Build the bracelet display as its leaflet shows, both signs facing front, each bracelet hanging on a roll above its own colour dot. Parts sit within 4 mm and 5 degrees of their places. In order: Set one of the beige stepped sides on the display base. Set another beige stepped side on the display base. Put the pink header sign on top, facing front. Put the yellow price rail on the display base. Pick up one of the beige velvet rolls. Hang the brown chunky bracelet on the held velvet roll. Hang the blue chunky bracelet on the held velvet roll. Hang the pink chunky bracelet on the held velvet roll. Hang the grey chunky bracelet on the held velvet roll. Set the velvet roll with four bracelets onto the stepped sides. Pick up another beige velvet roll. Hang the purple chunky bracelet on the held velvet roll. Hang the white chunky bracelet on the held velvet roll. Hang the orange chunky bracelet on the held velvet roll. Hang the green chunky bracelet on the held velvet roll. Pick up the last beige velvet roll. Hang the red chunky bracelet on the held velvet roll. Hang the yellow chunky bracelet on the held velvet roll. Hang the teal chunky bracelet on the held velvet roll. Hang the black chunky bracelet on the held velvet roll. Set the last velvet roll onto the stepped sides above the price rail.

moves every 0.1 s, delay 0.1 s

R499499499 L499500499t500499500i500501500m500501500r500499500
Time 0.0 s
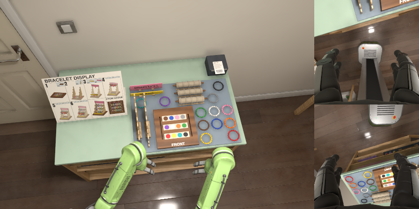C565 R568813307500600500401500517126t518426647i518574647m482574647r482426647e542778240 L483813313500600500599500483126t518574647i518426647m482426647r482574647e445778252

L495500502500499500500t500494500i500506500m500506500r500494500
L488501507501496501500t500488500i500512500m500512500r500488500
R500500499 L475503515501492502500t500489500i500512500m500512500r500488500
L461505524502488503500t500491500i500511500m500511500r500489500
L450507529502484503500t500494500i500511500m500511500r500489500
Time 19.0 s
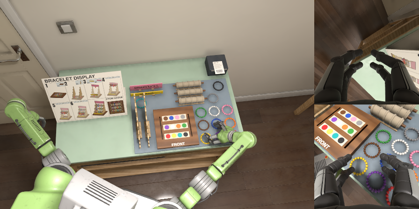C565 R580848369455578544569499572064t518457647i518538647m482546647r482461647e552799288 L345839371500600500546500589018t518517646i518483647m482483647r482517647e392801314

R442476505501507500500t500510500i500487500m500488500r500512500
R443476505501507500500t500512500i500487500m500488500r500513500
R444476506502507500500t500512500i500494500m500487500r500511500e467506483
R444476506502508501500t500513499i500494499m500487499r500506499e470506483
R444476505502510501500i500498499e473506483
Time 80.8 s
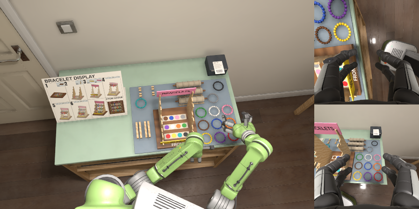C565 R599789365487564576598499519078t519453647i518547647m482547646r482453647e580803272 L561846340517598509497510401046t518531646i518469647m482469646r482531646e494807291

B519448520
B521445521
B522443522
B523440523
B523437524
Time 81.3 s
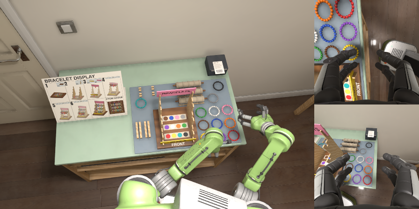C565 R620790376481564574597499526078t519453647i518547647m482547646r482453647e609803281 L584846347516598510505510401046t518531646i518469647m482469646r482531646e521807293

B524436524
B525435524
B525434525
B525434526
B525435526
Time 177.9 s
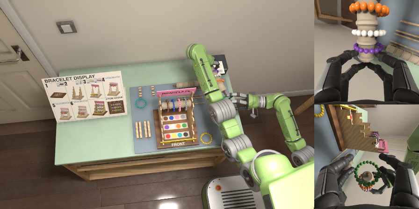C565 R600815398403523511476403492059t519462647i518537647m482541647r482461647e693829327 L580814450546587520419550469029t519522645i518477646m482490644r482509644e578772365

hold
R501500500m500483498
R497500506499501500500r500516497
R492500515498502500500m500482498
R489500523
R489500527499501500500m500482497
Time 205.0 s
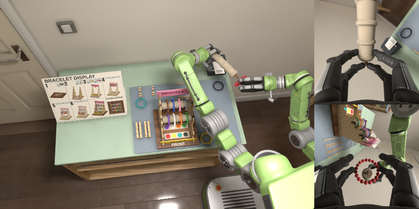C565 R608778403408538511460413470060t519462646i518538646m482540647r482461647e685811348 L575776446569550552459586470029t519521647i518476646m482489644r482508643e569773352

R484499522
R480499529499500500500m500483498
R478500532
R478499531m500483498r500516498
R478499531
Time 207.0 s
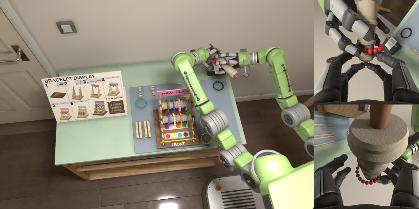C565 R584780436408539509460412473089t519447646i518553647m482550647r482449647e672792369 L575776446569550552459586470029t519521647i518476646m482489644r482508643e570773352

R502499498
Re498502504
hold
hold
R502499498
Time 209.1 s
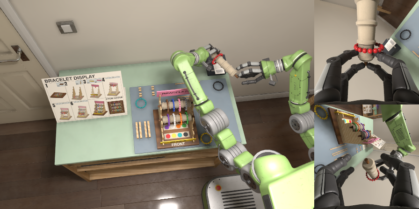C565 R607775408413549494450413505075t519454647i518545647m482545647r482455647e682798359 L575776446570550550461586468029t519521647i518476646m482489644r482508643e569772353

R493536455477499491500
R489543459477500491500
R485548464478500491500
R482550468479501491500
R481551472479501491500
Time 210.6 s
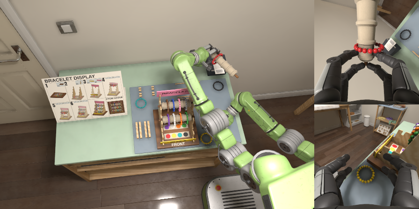C565 R579847365435547441430493571078t519453647i518547646m482547647r482453646e670815344 L575776446570551550461586468029t519521647i518476646m482490644r482508644e569772353

R497508497497501498500
R500503498499501499500
hold
hold
hold
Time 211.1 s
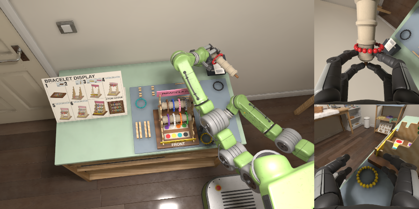C565 R576852363436545438431501573078t519453647i518547646m482547647r482453646e668815345 L575776446570551550461586468029t519521647i518476646m482490644r482508644e569772353

hold
hold
R500499500
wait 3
R502506499
R502513499501500501500
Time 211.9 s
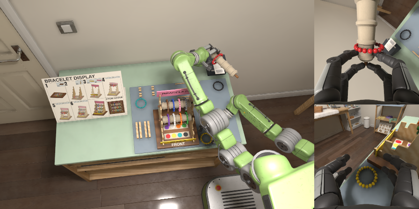C565 R576852364435545439431500573078t519453647i518547646m482547647r482453646e668815345 L575776446570551550461586468029t519521647i518476646m482490644r482508644e569772353

R502517499
R501517499t500504500i500497500m500498500r500503500
R501515499500500500500t500506500i500495500m500495500r500505500
R501510499i500495500r500505500
R501504499t500505500i500495500m500495500r500505500
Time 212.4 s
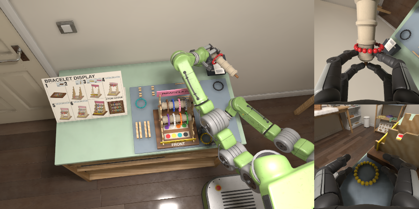C565 R576860364435545439431500572073t519456647i518545646m482545647r482455646e668816346 L575776446570551550461586468029t519521647i518476646m482490644r482508644e569772353

R502501499t500504500i500495500m500495500r500505500
Rr500505500
Rt500511499i500483498m500482498r500519498
Rt500519496i500472494m500471493r500531494
hold
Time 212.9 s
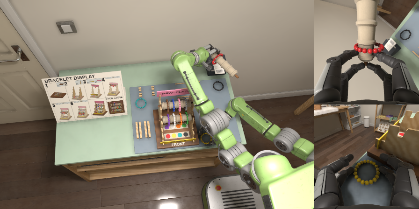C565 R576861364435545439431500573057t519463646i518537646m482540647r482458647e667816346 L575776446570551550461586468029t519521647i518476646m482490644r482508644e569772353

R501499499t500491501i500511502m500499500r500504500
R501491499 L501498499501500501500i500533485m500515494
R501481500t500486503r500505500 L502497498502500502500
R503467502504499502500r500506500
R506457506508498504500r500507500 L502497498
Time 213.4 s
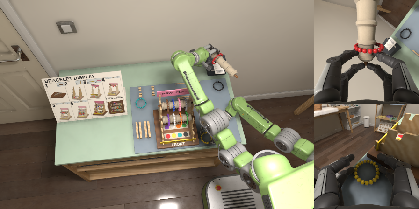C565 R576856364435545439431499573057t519462647i518536647m482541647r482459647e669815345 L575776446569551551459586469029t519521647i518476646m482489644r482508644e570772352

R512449511515497508500m500496500
R518445516522496511500m500495500r500507500
R522444518526495512500m500494500 Lt500476489i500532485m500514493r500488494
R525445518527495512500m500493499r500507499
R527448517527494512500m500492499r500507499
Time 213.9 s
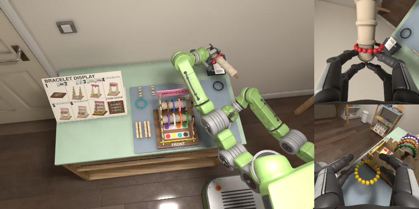C565 R583832371431553451430468564059t519462647i518538647m482542647r482460647e674813342 L575776446569551551459586469029t519521647i518476646m482489644r482508644e570772353

R528448518527494512500m500491499r500508499 Lt500475489i500533485m500515493r500487494
R529449519528493513500
R529450520528493513500m500491500
R528450522527493512500m500490499r500509499
R526450525527493512500
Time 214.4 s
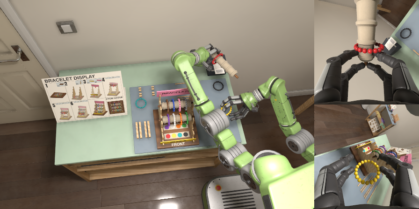C565 R597805382422556472437428529059t519462647i518538647m482541647r482460647e681810343 L575776446569551551459586469029t519521647i518476646m482490644r482508644e570772353

R522453528527493512500m500489499r500510499
R519456530525493511500m500489499
R514463528521494509500m500488499r500510498
R509471524516496508500r500511498
R505481517511497506500m500487499
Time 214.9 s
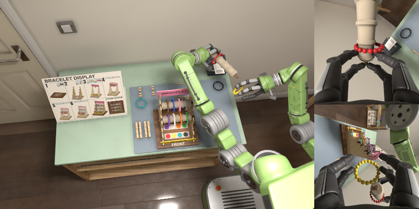C565 R608781397414549486453413484059t519462647i518538647m482541647r482460647e684802353 L575776446569551551459586469029t519521647i518476646m482490644r482508644e569772353

R504488510507499504500
Rr500512499
R502497500m500487499
R501499499500500500500m500486498r500513498
Rr500514498
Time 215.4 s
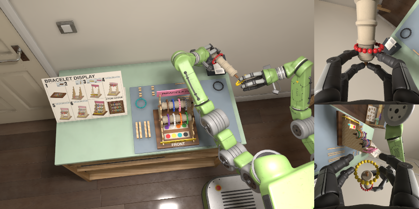C565 R609775403412545489458413473059t519462647i518538647m482540647r482459646e684800357 L575776446569551551459586469029t519521647i518476646m482490644r482508644e570772353

R500500499m500486498
R495502505501501501500r500515498
R489503512503501501500m500485498
R483502521503501501500r500516498
R479501528
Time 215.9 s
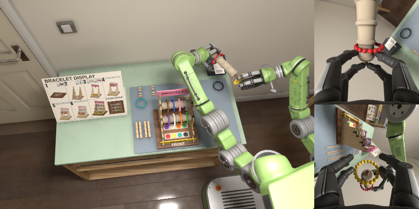C565 R605776407411545491459413471059t519462647i518538647m482540647r482460646e682799360 L575776446569551551459586469029t519521647i518476646m482490644r482508644e570772353

R477501532r500517498
R477500532m500484498
R480499529
R483500525m500484497r500518498
R487501519
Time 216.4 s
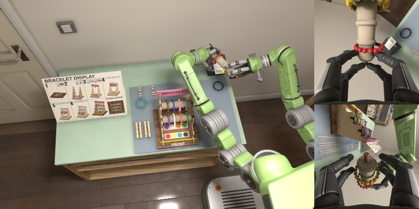C565 R593777424411545491459413471059t519462647i518538647m482540647r482460646e675788370 L575776447569551551459586469029t519521647i518476646m482490644r482508644e570772352

R491503514t500497500i500504500m500486498r500515498
R495504508t500491500i500509500m500493499r500509499
R499504503t500486500i500514500m500501500r500502500
Ri500512500m500503501r500499501
Rm500504501r500496501
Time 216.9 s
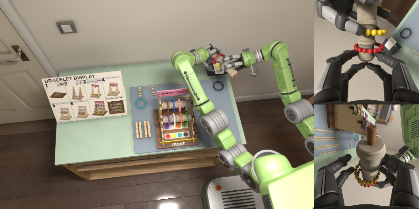C565 R589779429411545492459413471075t519454647i518545647m482541646r482460647e673786372 L575776446569551551459586469029t519521647i518476646m482490644r482508644e570772352

Rm500505501r500494501
Rm500507500r500491500
Rt500499500m500508499r500491499
Rr500493499
hold
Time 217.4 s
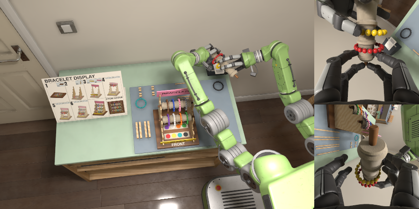C565 R589779429411545492459413471089t519448647i518552647m482549647r482451648e673786372 L575776446569551551459586469029t519521647i518476646m482490644r482508644e570772352

hold
hold
R502499498
hold
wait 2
R502499498 L502498498501500500500
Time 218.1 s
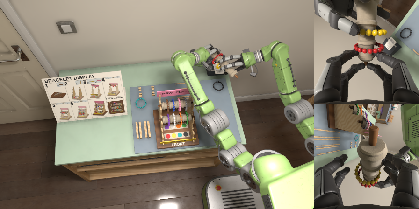C565 R589779429411545492459413471089t519447647i518552647m482553647r482447647e673786371 L575776446569551551459586469029t519521647i518476646m482490644r482508644e570772352

R504498499
R509496499
R514493500
R521489500
R527486501t500506500i500498500m500497500r500502500
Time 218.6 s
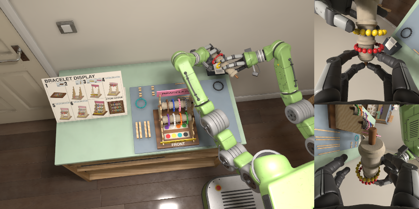C565 R593777430411545492459413471089t519447647i518552647m482553647r482447647e676786372 L575776446569550552459586470029t519521647i518476646m482490644r482508644e570773352

R532487501500501500500i500496500m500495500r500504500
R534489502
R536495502499500500500t500501500i500497500m500496500r500504500
R536499503t500510499i500484499m500483499r500516499
R528501503500499500500t500500499i500498500m500499500r500501500 L501499499
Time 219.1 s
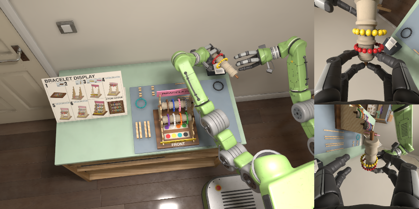C565 R608772431411545493459413472080t519453647i518549647m482548646r482451647e683786373 L575776446569550552459586470029t519521647i518476646m482490644r482508644e570773352

R517500501t500506499i500488499m500489499r500511499
R508500500t500495500i500507500m500508500r500493500
R503500499r500495500
hold
hold
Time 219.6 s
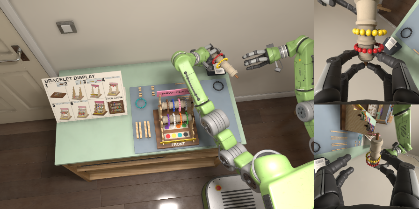C565 R616773432411545492459413472076t519454646i518546647m482545646r482454647e687786373 L575776446569550552459586470029t519521647i518476646m482490644r482508644e570773352

Ri500501500
B499504500
B498510500
B497517500
B496524500
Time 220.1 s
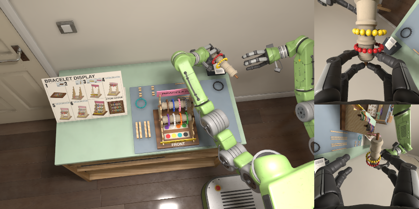C565 R615773432411544492459413472078t519453646i518547647m482547646r482453647e684786372 L574776446569551552459586470029t519521647i518476646m482490644r482508644e566773351

B495530500
B494536500
L498499498500500500500 B492542500
B491548500
B491552500
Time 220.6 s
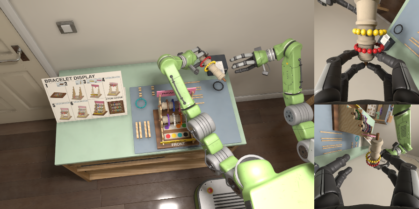C565 R596773426411545492459413472078t519453646i518547647m482547646r482453647e664786366 L555776440569551552459586470029t519521647i518476646m482490644r482508644e546772345

B491555500
B490559500
B489561500
B488563500
B488563501
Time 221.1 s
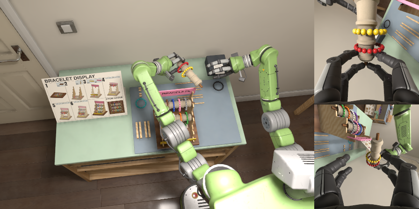C565 R569773418411545492459413472078t519453646i518547647m482547646r482453647e640786359 L528776432569551552459586470029t519521647i518476646m482490644r482508644e522772338

B489564501
B489563500
B489561500
B489559500
B490556500
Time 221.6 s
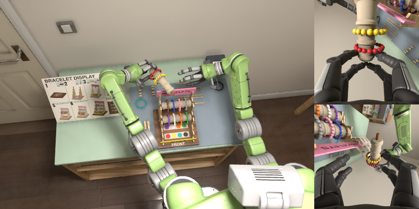C565 R535773408411545492459413472078t519453646i518547647m482547646r482453647e607786349 L494776422569551552459586470029t519521647i518476646m482490644r482508644e489772328

B491552500
B492548500
B493543500
B493537500
R503499499 B494531500
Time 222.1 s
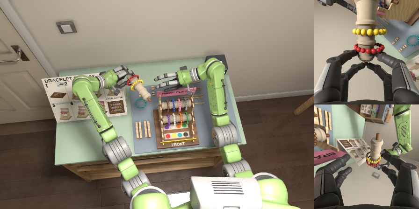C565 R507773399411545492459413471078t519453646i518547647m482547646r482453647e577786340 L466776414569550552459586470029t519521647i518476646m482490644r482508644e459772319

B496525500
B497518500
B498511500
hold
hold
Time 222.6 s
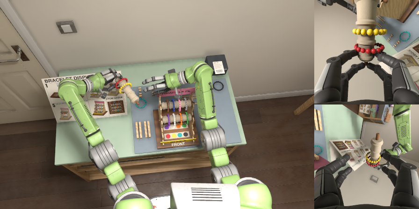C565 R497773396411545492459413472078t519453646i518547647m482547646r482453647e569786337 L456776410569550552459586470029t519521647i518476646m482490644r482508644e451772317

hold
hold
R499499497500501500500
R500501495496505502500
R503504492491510504500 L500498498501500500500
